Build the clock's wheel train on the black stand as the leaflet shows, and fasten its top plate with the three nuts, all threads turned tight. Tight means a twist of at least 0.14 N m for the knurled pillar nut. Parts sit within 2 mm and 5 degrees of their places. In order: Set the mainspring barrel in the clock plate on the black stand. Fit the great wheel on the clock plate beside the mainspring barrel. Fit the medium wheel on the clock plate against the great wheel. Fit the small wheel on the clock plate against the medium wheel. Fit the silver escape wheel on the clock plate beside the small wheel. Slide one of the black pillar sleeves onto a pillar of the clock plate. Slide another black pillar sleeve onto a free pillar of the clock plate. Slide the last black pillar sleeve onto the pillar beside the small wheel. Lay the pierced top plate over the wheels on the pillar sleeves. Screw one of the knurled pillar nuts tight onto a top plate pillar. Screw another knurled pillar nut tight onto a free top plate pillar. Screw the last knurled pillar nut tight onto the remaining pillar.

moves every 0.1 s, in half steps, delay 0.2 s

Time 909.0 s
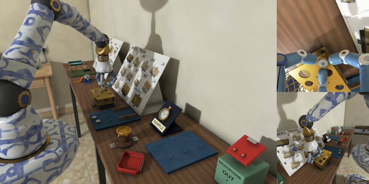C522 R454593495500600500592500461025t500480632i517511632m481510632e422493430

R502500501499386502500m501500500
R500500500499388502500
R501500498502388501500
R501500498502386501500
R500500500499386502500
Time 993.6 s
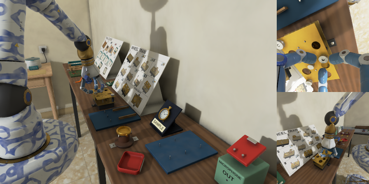C522 R445591472511599510404509525026t500478633i518510632m482510633e410478409

R500512500495458496500
R500510500498482499500
R500504500
hold
hold
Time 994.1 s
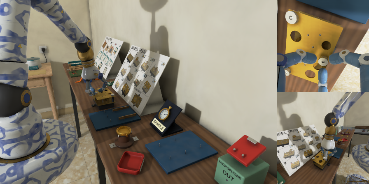C522 R445593472511599510404513476026t500478633i518510632m482510633e412478409

Rt500504500i498499500m503499500
Rt500506500i496498500m505498500
Rm505497500
Rt500505500i496497500m505497500
Rt500504500i496497500m505497500
Rt500504500i496497500m505497500
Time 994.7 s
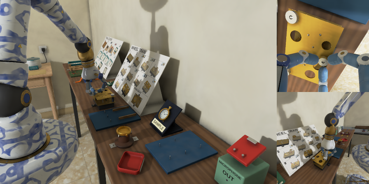C522 R445593472511599510404513476017t500484633i515509632m486508633e412478409

Rt500500499i499499499m501499499
Rt500502497i496498497m504498496
R500502500500508500500t500503497i495497496m505497496
R501502498505548504500e485502506
R501502498511592509500m505497497
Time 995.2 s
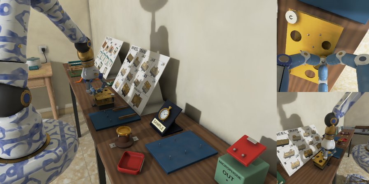C522 R445593472511599510404513477013t500486633i513508633m488507633e412478409

R500502500514612511500t500504497i494497496m506496496
R500502500514616511500t500505497i493497495
R500502500514616511500i492496495m507496495e471506513
R498502499514616511500
R498502499514616511500
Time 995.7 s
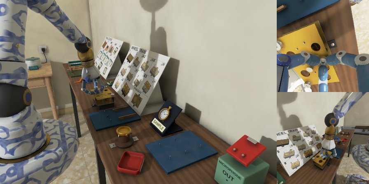C522 R445593472512599510421503562013t500486632i513507632m488507633e406479411

R500502500514616511500
R499502502514616511500e467512515
R499502502514618511500
R499502502514616511500e463516516
R499502502515616513500t500504499m507494494
